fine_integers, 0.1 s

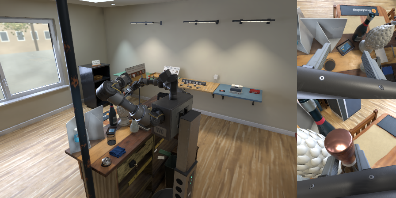R 778 -128 269, 33 73 -60, 91 -41 0, 32. L 507 232 460, 70 -14 -70, -19 -98 1, 70. Base. Camera -594 1109 1001, 58 -72 -38, -78 -63 0
77833,-12839,26930,-20591,-13255,-10234,3196,50669,23227,45989,28138,-2598,11860,6999,0,0,0

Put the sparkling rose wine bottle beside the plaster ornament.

77650,-12882,27001,-20546,-13253,-10303,3,50418,23261,46079,28127,-2598,11888,6999,-5,0,0
